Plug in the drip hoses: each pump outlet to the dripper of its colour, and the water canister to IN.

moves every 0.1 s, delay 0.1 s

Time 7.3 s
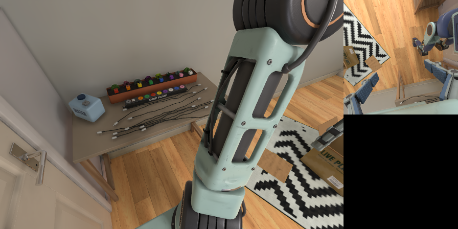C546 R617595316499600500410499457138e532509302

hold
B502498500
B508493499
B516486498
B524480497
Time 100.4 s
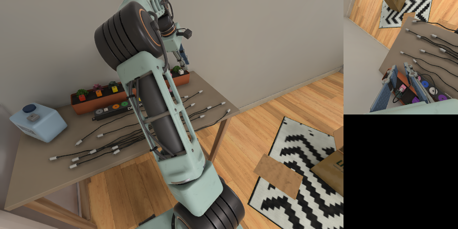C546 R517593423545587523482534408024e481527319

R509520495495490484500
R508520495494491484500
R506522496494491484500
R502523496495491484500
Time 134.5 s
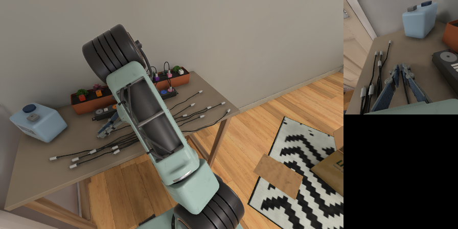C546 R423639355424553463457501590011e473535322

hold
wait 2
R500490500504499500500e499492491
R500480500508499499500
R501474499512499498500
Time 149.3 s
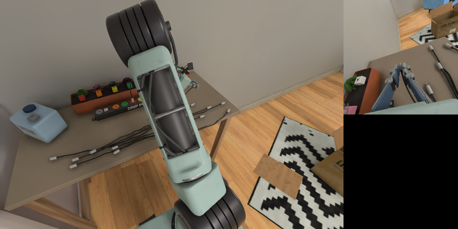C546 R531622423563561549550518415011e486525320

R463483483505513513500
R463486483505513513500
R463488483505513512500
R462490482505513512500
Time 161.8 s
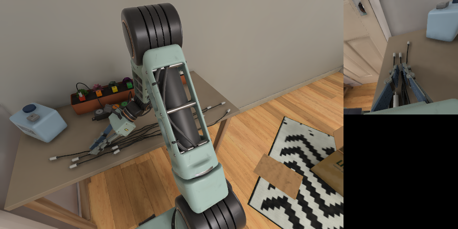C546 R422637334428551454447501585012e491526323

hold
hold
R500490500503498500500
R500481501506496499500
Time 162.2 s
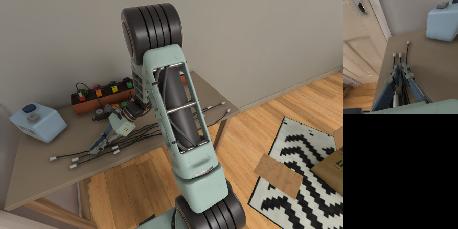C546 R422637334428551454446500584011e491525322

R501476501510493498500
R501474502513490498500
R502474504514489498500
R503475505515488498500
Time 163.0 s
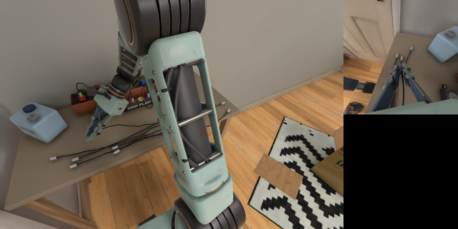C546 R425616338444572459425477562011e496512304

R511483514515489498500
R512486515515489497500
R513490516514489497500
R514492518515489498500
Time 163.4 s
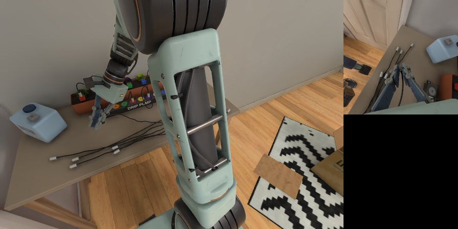C546 R430609344453582468415467542011e499509297

R514495518515489498500
R514497518515489497500
R513500518515489497500
R513501518515489498500
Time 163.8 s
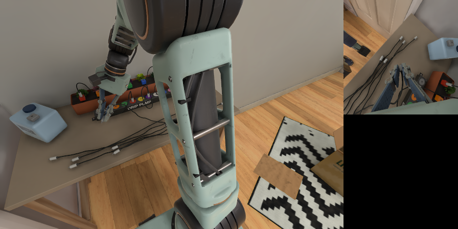C546 R436606351460590480409464518011e501507294

R514502518515490498500
R514504519515490497500
R512506518515489497500
R511507518515489497500
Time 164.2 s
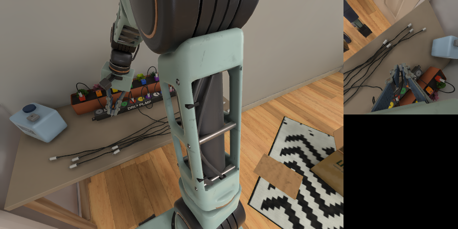C546 R442608360466594495406465495011e503506291

R510508519515489497500
R510510519515489497500
R508510519516489498500
R506511519516489498500
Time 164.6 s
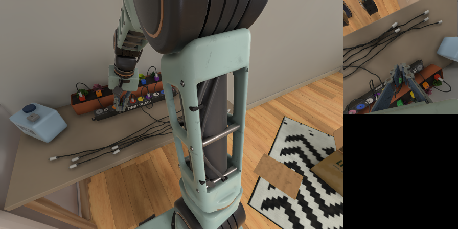C546 R447611368469595511408473471011e504505290

R503512520515489497500
R500512520515490497500
R498512519515490498500
R496511520515490498500
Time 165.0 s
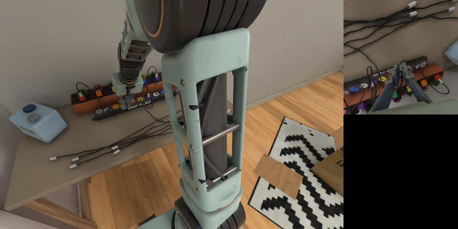C546 R449617377469591527414486451011e504506291

R492511524513490498500
R488510527510492499500
R486508530506496500500
R487504527
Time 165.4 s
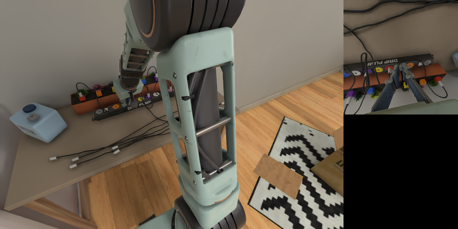C546 R445622387467586539422498438011e502508297

R492501516
hold
hold
hold
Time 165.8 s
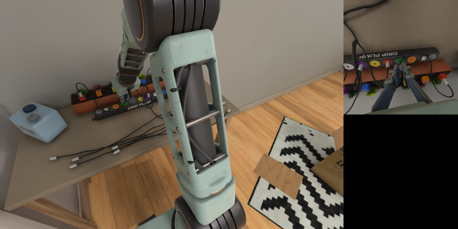C546 R442623395466585541422499437011e499511303

hold
hold
hold
hold
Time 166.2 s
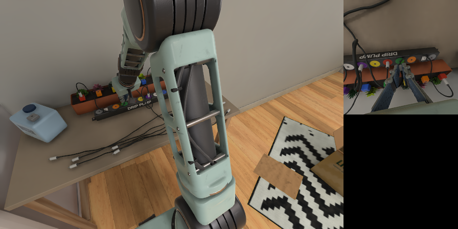C546 R442623394466585541422499437011e499511303

hold
hold
hold
hold
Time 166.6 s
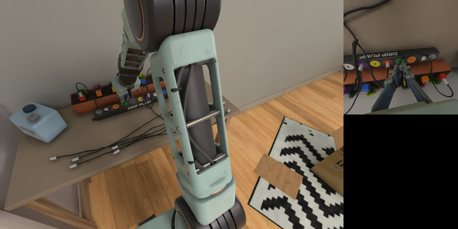C546 R442623394466585541422499437011e499511303

hold
hold
hold
hold
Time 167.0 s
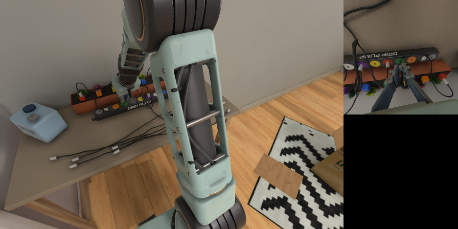C546 R442623394466585541422499437011e499511303

hold
hold
hold
hold
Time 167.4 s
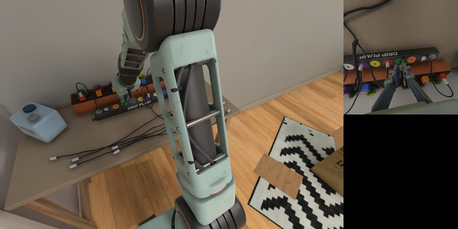C546 R442623394466585541422499437011e499511303

hold
hold
hold
hold
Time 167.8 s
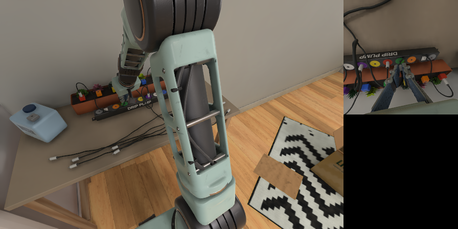C546 R442623394466585541422499437011e499511303

hold
hold
hold
hold
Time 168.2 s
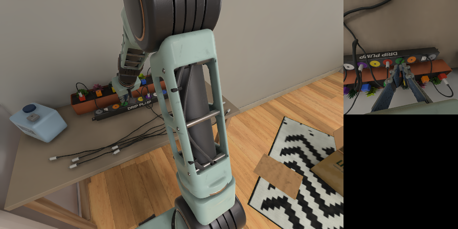C546 R442623394466585541422499437011e499511303

hold
hold
hold
hold
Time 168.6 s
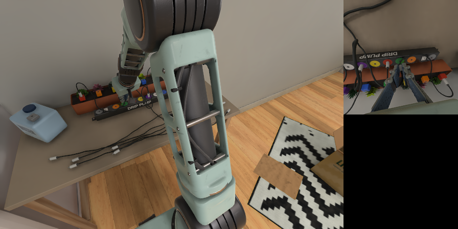C546 R442623394466585541422499437011e499511303

hold
hold
hold
hold
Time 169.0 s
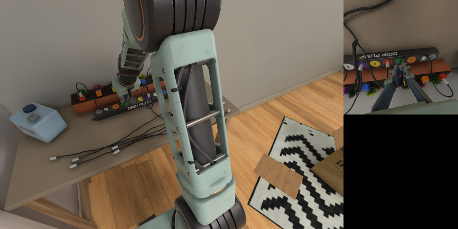C546 R442623394466585541422499437011e499511303

hold
hold
hold
hold
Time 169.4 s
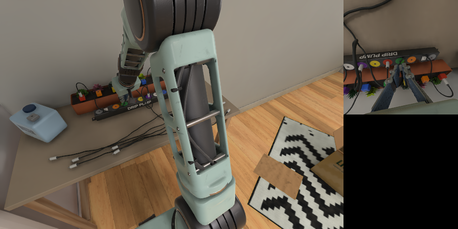C546 R442623394466585541422499437011e499511303

hold
R505501498501500500500
R509502497
R507505498
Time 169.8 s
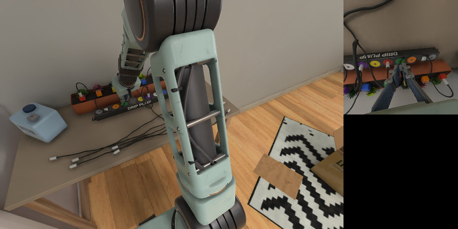C546 R443623394467585541422500437011e499511303

R501509499
R493507502
R488503504
R485501504500500500500
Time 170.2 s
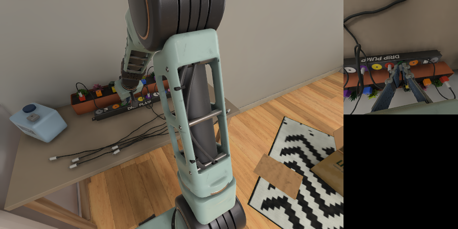C546 R443626394466584542422500437011e499511304

R485500504
R485499504
R487499504
R498496501
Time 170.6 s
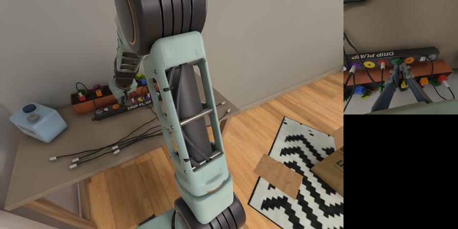C546 R437626396466585541422500437011e495513305

R510494497
R517494495
R516496495
R509499497
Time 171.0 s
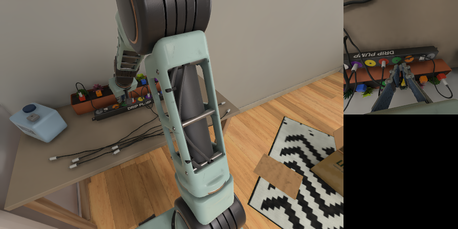C546 R439624395466584542422500437011e497512304

hold
hold
hold
hold
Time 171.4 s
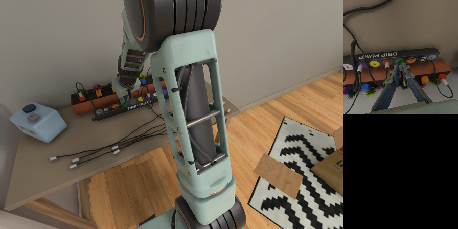C546 R442623394466584542422500437011e499511303

R500505501501500500500
R500509501502500499500
R500508501
R499505500
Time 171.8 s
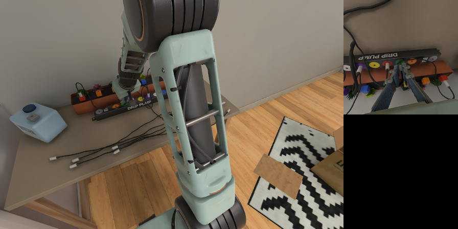C546 R442625394467584543422501437011e498511304

R500503500
R500503500
R500503500
hold
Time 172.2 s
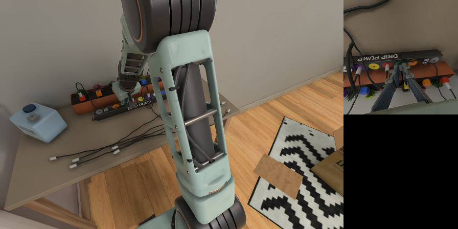C546 R442627395467584543422502437011e498512305

hold
R499503500499504500500
R498504499498508500500
R498505499498511499500
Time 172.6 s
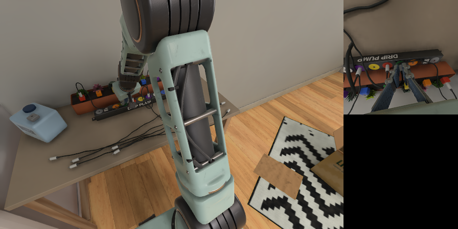C546 R441627395468584544420501440011e495512303

R498508498498513499500
R497510498498515500500
R497511497498517500500
R497512497498518499500
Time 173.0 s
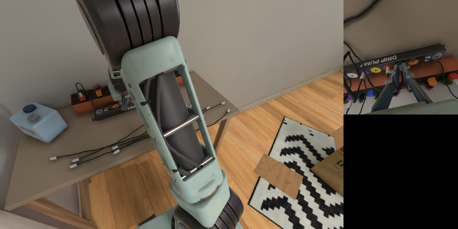C546 R441628395477584549410501456011e486513299

R497511497498516499500
R499510498498502499500
R501511499498488500500
R502511500498482500500
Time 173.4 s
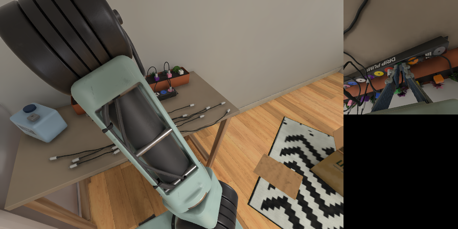C546 R440628395487584552404502472011e475516293

R503511499498481498500
R503510500499481497500
R503510500499483497500
R502509499499489498500
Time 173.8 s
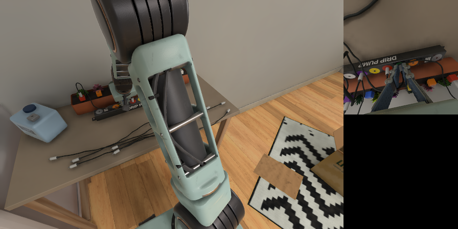C546 R441629395472584546415501447011e492513303

hold
hold
hold
R500505499
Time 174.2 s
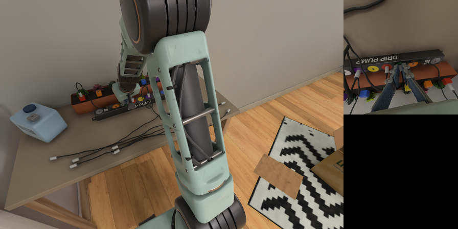C546 R441629395468584544421501439011e497513306

R500501500499500500510
R500500500500500500505
hold
hold
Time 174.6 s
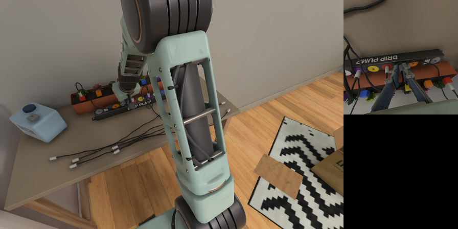C546 R441629395468584543421501439016e497512306

R499498501
R496490505
R493482508
R495486507
